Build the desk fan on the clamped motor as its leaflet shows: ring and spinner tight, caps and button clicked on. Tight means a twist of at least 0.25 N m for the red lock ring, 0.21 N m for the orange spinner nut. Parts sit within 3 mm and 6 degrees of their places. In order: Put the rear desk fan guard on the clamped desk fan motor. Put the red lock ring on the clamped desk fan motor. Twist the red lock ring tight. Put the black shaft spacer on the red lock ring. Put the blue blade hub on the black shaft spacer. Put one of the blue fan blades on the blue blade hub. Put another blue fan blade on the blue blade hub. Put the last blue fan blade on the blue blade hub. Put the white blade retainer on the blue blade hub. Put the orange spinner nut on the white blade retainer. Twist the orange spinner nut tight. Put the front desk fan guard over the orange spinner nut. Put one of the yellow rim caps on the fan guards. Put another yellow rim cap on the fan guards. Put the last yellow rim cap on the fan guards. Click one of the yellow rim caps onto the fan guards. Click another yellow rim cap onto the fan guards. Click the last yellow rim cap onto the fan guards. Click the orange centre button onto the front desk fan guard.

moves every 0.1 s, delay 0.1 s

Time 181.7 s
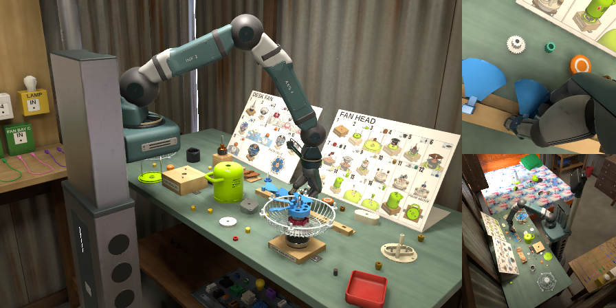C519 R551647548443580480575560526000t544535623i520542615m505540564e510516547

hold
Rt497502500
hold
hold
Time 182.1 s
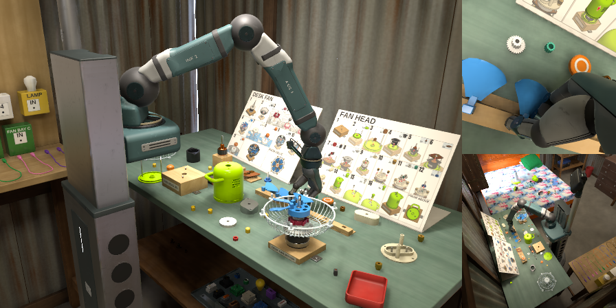C519 R551647548443580480575560526000t544535622i520542616m505540564e510516547

hold
R500499500
R500498500
R500495500
R500492500
R500490500
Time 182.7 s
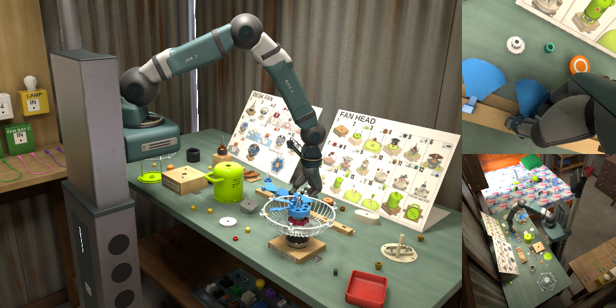C519 R551646548443580480575560526000t544535622i520542616m505540564e509514547

R500487500
R500483500
R500481500
R500485500
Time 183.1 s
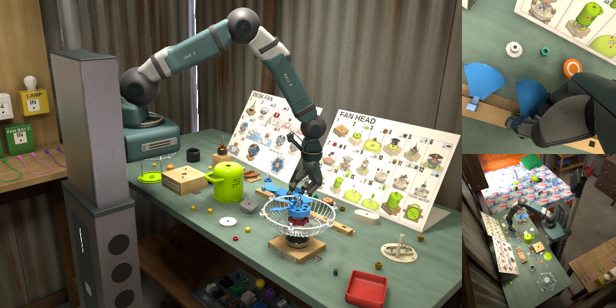C519 R551640548443580480575560526000t544536622i520542616m505540564e506510547

R500491500
hold
hold
hold
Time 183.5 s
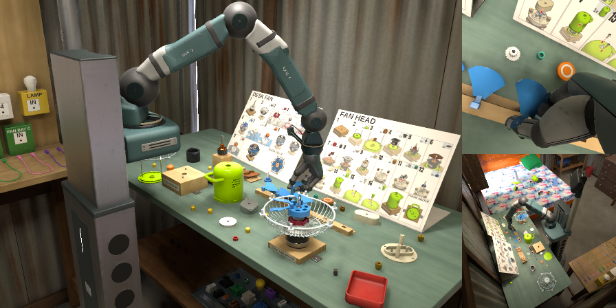C519 R551636548443580480575560526000t544536622i520542616m505540564e505508547

R500495498500501500500
R501489494500502500500
R503477485500504500500
R505466474500507500500
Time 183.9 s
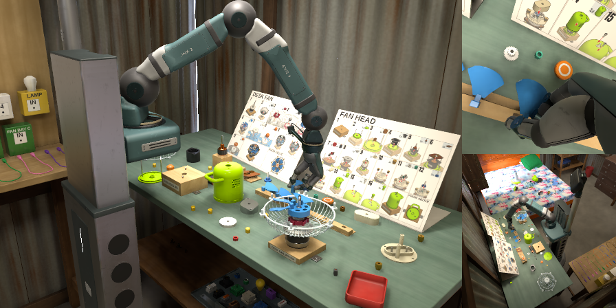C519 R552633546443580481576560525000t544536622i520542616m505540564e503505545

R506462463500509500500
R507463454500511500500
R506468447500513500500
R503474443500514500500
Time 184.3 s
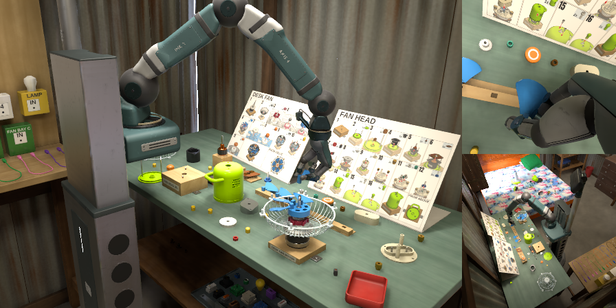C519 R554617529441580490579560513000t543536622i520542616m505540564e497498536

R500481440500514501500
R498488440500513500500
R496497445500512500500
R494502452500511500500
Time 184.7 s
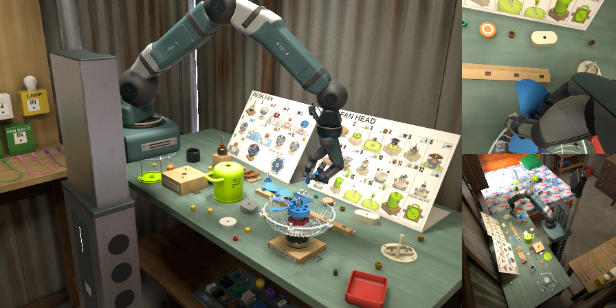C519 R554610504440580503580560496000t543536622i520542616m505540564e494499523

R494506463500508500500
R495507475500505500500
R497505486500503500500
R499503493
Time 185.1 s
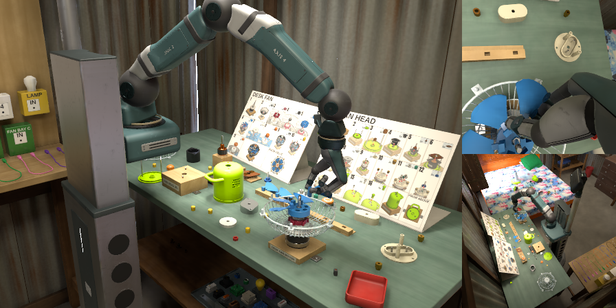C519 R551612489440580510579560487000t543536622i520542616m505540564e494502517

hold
hold
hold
R498503500
R497506499500501500500
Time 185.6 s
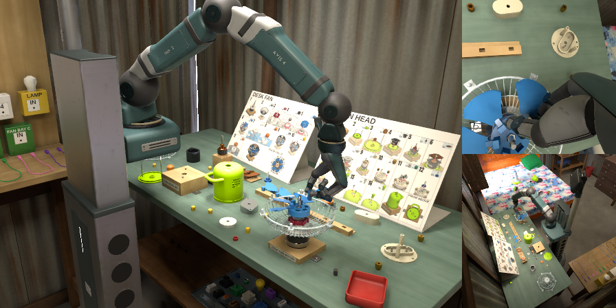C519 R551613488441580510579560487000t543536622i520542616m505540564e494503516

R496509499
R496510499
R498508500
R499505500
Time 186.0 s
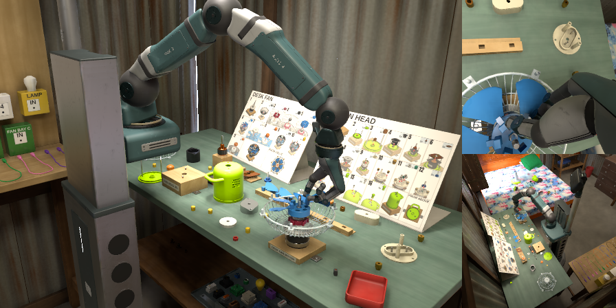C519 R550617488441580510579560486000t543536622i520542616m505540564e495504516

R500503500
R500502500
R500501500
R500501500
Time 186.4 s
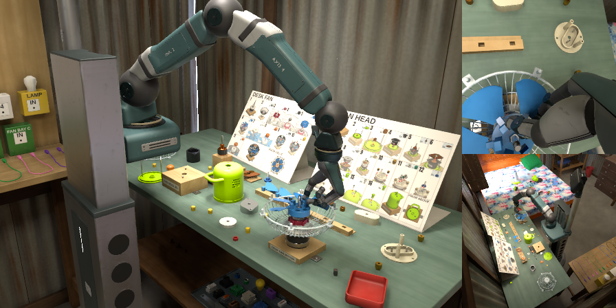C519 R550618488441580510579560486000t543536622i520542616m505540564e495505515

hold
hold
R499501500
hold
